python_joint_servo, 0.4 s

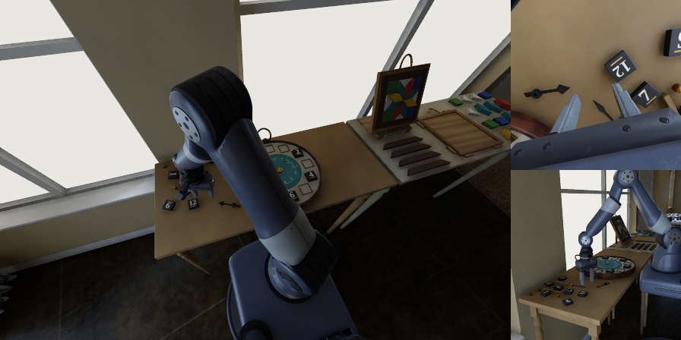R joints -31 44 96 0 40 52, 422 217 56, 0 0 -100, 36 93 0, 54. Torso joints 516. Base. Camera 10 131 734, 56 -18 -81, -30 -95 0
arm.servo_j([-0.540, 0.764, 1.683, -0.004, 0.697, 0.916])
arm.gripper.move(0.054)
torso.move(0.516)
base.move(0.000, 0.000, 0.000)

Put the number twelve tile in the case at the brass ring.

arm.servo_j([-0.651, 0.826, 1.585, -0.004, 0.731, 0.656])
